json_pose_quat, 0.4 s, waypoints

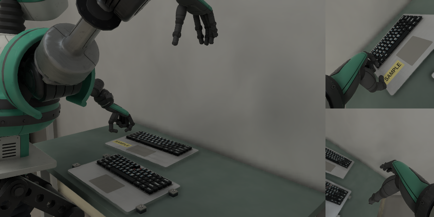R 418 -264 454, 0 0 -100, 100 0 0, 96, tips 15 -12 123, 21 106 124, 4 106 125, -13 107 122, -28 104 102. L 495 168 45, -7 -6 -100, -97 23 6, 18, tips 17 -24 106, 17 -70 108, 6 -43 74, -10 -40 66, -21 -39 60. Base. Camera -252 -855 500, 67 69 -26, 72 -69 2
{"right": {"position": [0.418, -0.264, 0.454], "rotation": [0.002, -0.706, -0.708, -0.001], "gripper": 0.096, "thumb": [0.015, -0.012, 0.123], "index": [0.021, 0.106, 0.124], "middle": [0.004, 0.106, 0.125], "ring": [-0.013, 0.107, 0.122], "little": [-0.028, 0.104, 0.102]}, "left": {"position": [0.495, 0.168, 0.045], "rotation": [0.047, 0.622, -0.781, -0.002], "gripper": 0.018, "thumb": [0.017, -0.024, 0.106], "index": [0.017, -0.070, 0.108], "middle": [0.006, -0.043, 0.074], "ring": [-0.010, -0.040, 0.066], "little": [-0.021, -0.039, 0.060]}, "base": [0.000, 0.000, 0.000]}

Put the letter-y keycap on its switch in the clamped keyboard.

{"left": {"position": [0.570, 0.262, 0.044], "rotation": [0.017, 0.821, -0.570, 0.010], "thumb": [0.017, -0.023, 0.107], "index": [0.017, -0.070, 0.107], "little": [-0.022, -0.039, 0.059]}}
